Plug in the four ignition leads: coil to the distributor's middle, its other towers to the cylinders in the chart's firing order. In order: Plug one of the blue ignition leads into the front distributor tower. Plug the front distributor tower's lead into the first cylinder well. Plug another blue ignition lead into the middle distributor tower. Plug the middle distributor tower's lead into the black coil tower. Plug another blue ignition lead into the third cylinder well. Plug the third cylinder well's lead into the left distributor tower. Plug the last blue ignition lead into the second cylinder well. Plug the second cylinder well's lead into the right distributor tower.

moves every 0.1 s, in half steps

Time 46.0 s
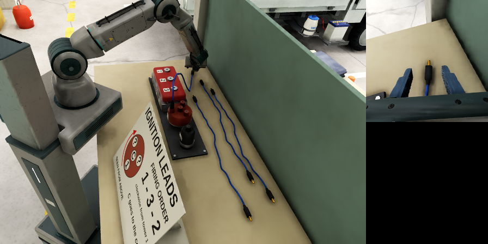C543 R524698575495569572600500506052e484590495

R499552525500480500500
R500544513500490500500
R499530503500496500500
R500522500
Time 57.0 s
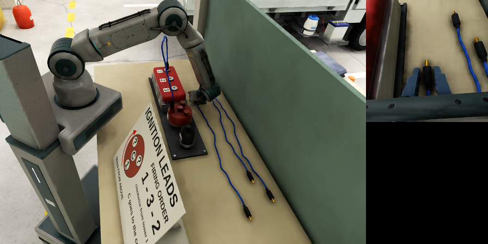C543 R526707516481569570597500526024e493589470

R500516500
R500506500
hold
R500500500500500500475
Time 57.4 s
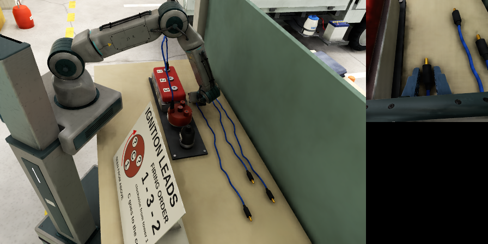C543 R526708516481569570597500526024e493591470

hold
hold
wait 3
R499470498493504499500
R499438494485506496500
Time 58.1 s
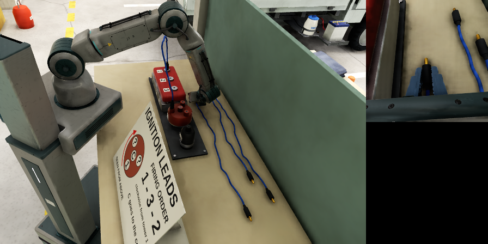C543 R526707516482570569597500525016e493589471

R498412487472508493500
R494406478460512491500
R493408472451514491500
R490414467447516492500
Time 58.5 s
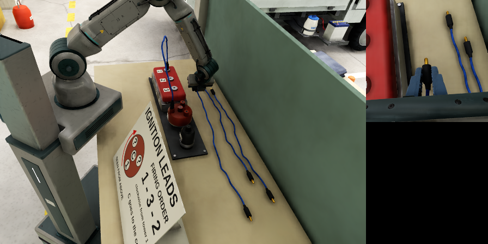C543 R525688512492586550599500517016e477567480

R490416462448518494500
R490412456448518494500
R488404448447520497500
R484400441448520499500
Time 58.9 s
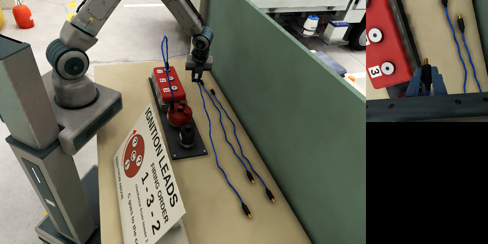C543 R522670503499598518600500504016e457554492

R483402433449522500500
R478414428448524503500
R475440426447524506500
R471466427448522508500
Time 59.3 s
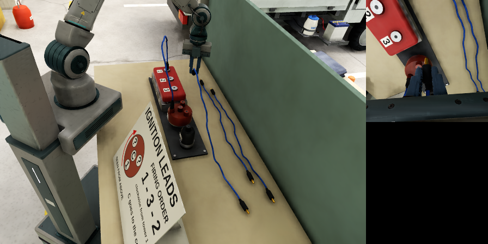C543 R518654491499599488599500489016e444550500

R469498428447522510500
R468522431447520510500
R467546438450518511500
R468562444452518512500
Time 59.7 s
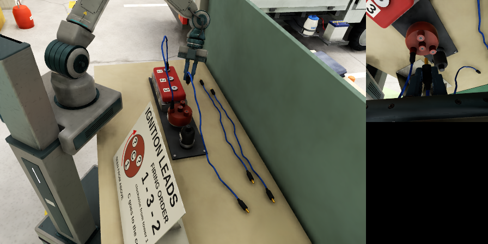C543 R511657476486586452596500473016e444561513

R474568455461514512500
R482568469473510509500
R489556483485506505500
R494540492490504503500
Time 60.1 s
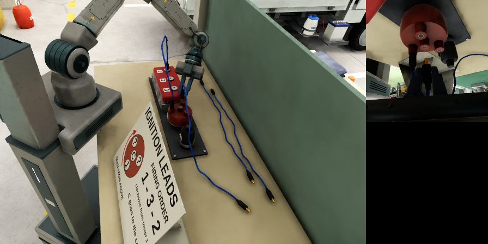C543 R507669469477574437594500466016e451577523

R499522498
R500508500
hold
hold
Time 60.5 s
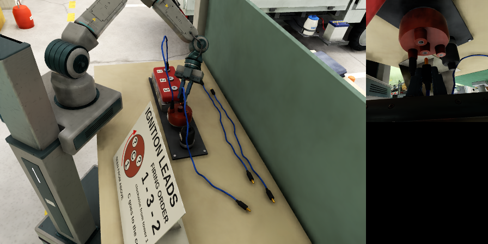C543 R507673468476572435593500465016e452580524

R498504496
R495510494
R496514495
R497514499
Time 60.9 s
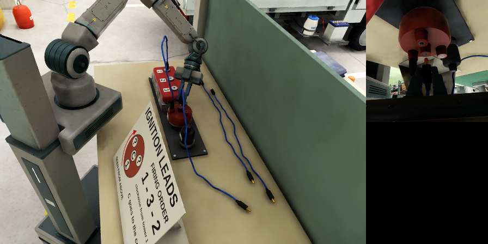C543 R506675468476572435594500465016e452581524

R500512500
R502512499
R502512499
R500512500
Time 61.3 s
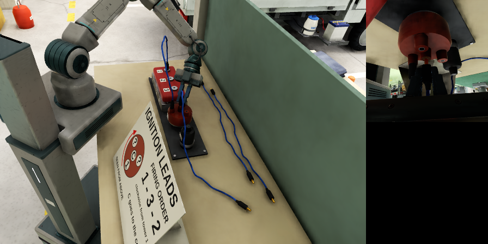C543 R506677468475572435594500465016e453582525

hold
hold
hold
R499510498
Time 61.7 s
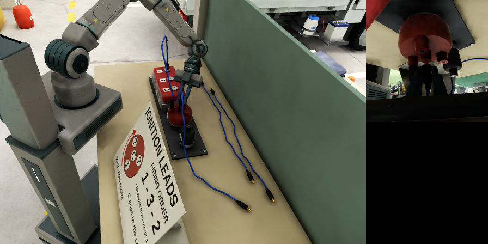C543 R506678468476572435594500465016e453583525

R499518498
R500520500
R499522498
R499522498
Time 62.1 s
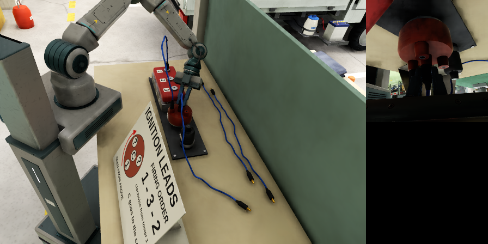C543 R506680468475571434594500465016e454585525

R499518498
hold
hold
R499508498
R499498498
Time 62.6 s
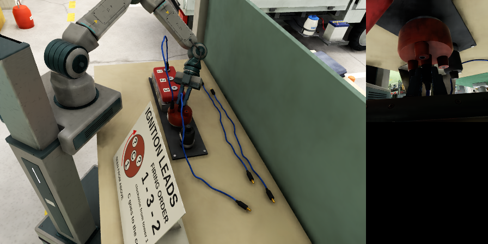C543 R506680468475571434593500465016e454585526

R499496498
hold
hold
R499496498498500501514
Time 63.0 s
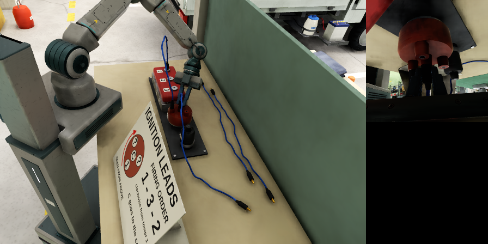C543 R506680468476572435594500465016e454584525

R499498498498500501509
hold
R501502502
hold
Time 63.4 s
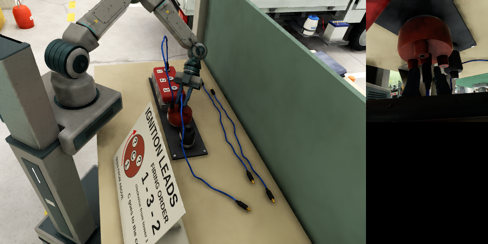C543 R506680468475572435594500465025e454585525

hold
hold
R511476523502494499500
R527456542508484498500
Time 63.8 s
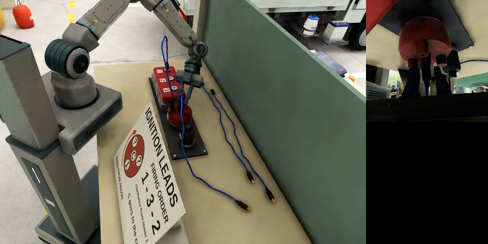C543 R508677471477572435595500467025e453584525

R552458542519462497500
R570480524529442495500
R580502503537430498500
R577516489538426501527
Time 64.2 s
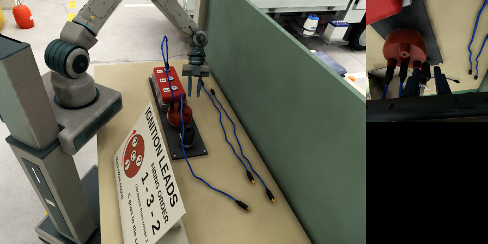C543 R522674475503585448600501508025e451572518

R571524472537426507500
R562526463534426510500
R552524452532424515500
R544522445531424518500e568468351
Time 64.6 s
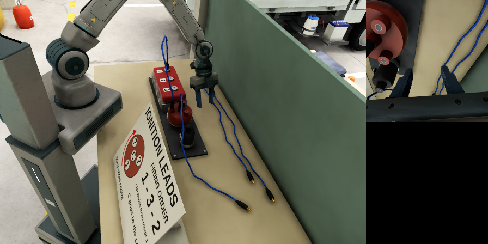C543 R534679467516595475582502558052e463560494

R538520437528424520500e562486354
R529522432522424523500
R524520426519422524500
R519518420516422528500
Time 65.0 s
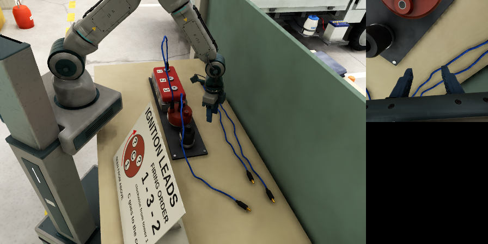C543 R540683452508600496539501592052e475560466

R517516416511422528500
R515516412505422529500
R514514411501422529500
R512512407498424528500
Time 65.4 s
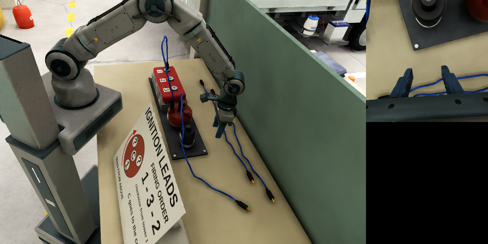C543 R543686434488599498485500599052e483569446

R513510404495424527500
R514510402490422525500
R519508402486420522500
R521506403483420520500
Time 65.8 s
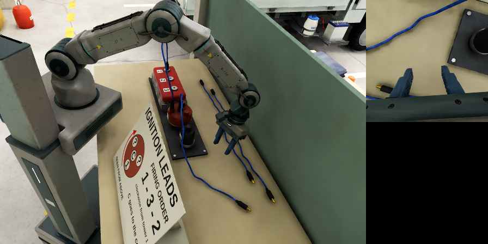C543 R547688414477595481435500576052e489580439

R525502401481422516500
R528502402480422514500
R530500403478420511500
R534500405477420507500
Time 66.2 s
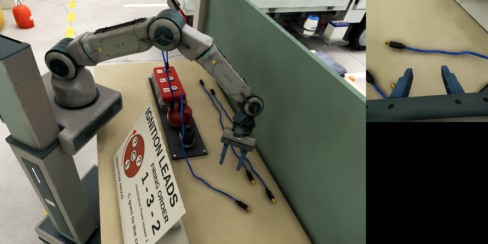C543 R552688396483590459407499536052e491585437

R537500411475420503500
R538504414475420499500
R540512423478422495500
R536522433479428493500
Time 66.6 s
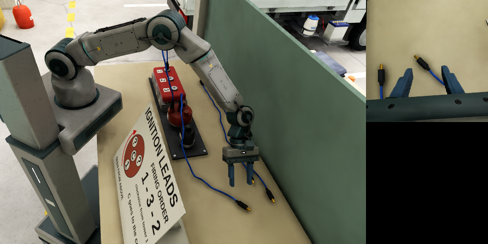C543 R559689378510581442402499481052e491585435

R529536455483440493500
R521546474488454493500
R511534490493474495500
hold
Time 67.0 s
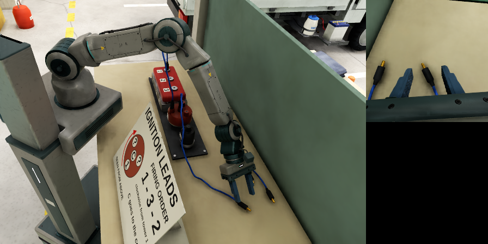C543 R564697371533574442413499450052e494591441

hold
hold
R502522495500498500483
R504544489
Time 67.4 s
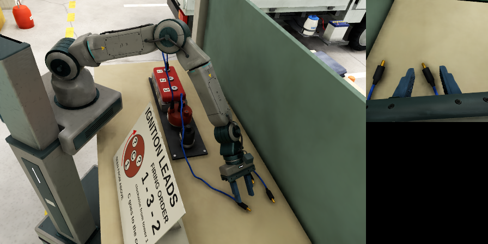C543 R564699370534574442414499449034e495592442

R504552489
R502542495502498499500
R499530498
R500520500
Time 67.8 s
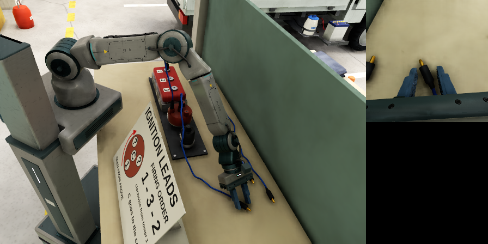C543 R564707369534575443414500448035e497600442

R500512500
hold
hold
R500500500
R500500500500500500465
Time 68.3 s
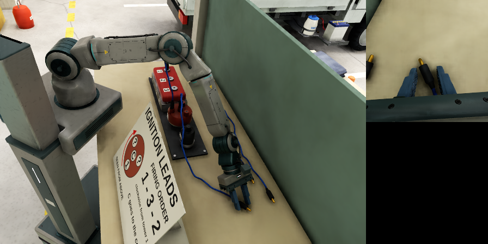C543 R564708369535575443414500448034e498602442

hold
hold
hold
hold
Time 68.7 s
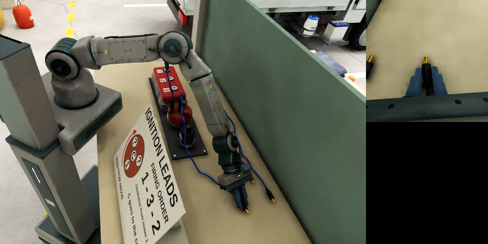C543 R564708369535574443414500448016e498602442

hold
R499470503504500503500
R496434506509500505500
R491398509515498508500
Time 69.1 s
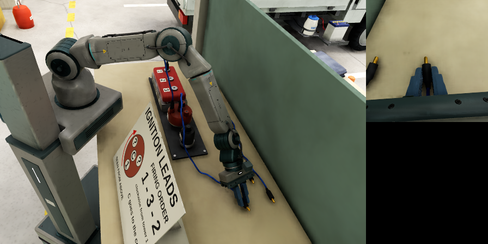C543 R564703370533576445414500448016e495594437

R484386517519498511500
R483378524522498514500
R479378530525496515500
R475378535526496516500
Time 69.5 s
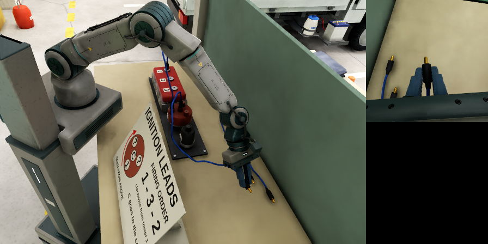C543 R561679374527586457415500447016e479573420

R471380536527496518500
R469382542528496520500
R465384546529496519500
R460388555529494519500
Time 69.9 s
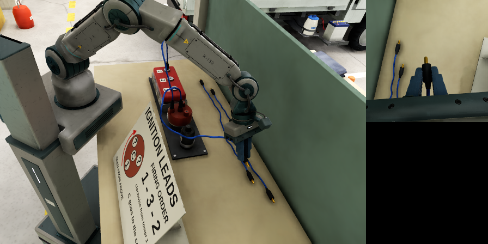C543 R554655382517595474417500444016e466562414

R455392562530494521500
R449398569531492523500
R444406576533490526500
R438420586536488527500e474480497
